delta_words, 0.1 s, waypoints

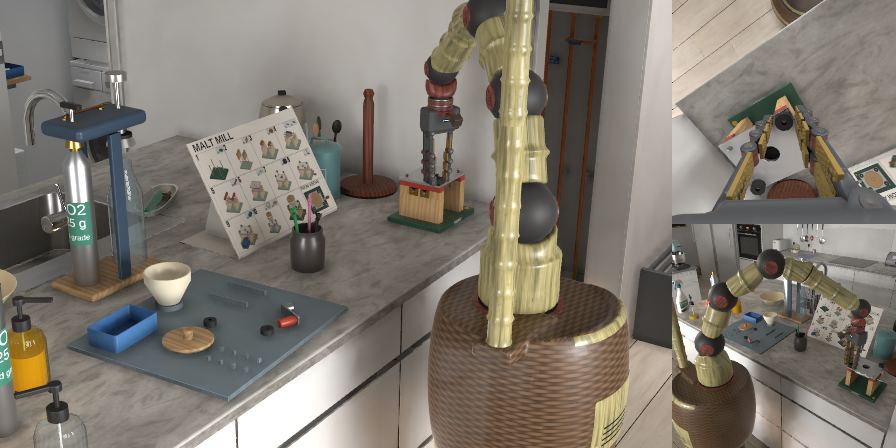R 261 846 2507, 0 100 0, -89 0 -46, 35. Base. Camera 990, 0 36 93, 100 0 0

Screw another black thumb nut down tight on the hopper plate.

R right 0 ccw 22 close 15 B500500500
